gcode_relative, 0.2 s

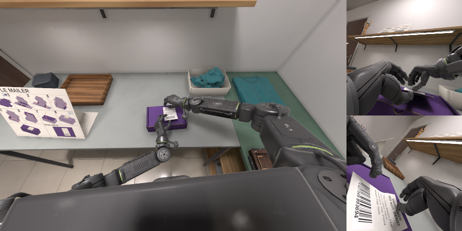R 562 -14 88, 29 41 -87, 50 71 50, 12, tips 13 28 104, 18 52 105, 3 53 105, -11 53 102, -23 55 92. L 461 -5 104, 83 -48 -29, -55 -58 -60, 25, tips 12 -18 104, 20 -56 105, 5 -55 105, -8 -34 55, -18 -33 50. Base. Head -6 57. Camera 121 -7 663, 54 -5 -84, -10 -100 0

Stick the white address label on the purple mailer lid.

T1 G91 G1 X0.0 Y0.0 Z0.0 A0.0 B0.0 C0.0 S28.4
T1 M100 (thumb) -0.9 -1.6 -0.1
T2 G91 G1 X0.0 Y0.0 Z0.0 A0.0 B0.0 C0.0 S24.9
T2 M100 (thumb) 0.1 -1.8 0.3
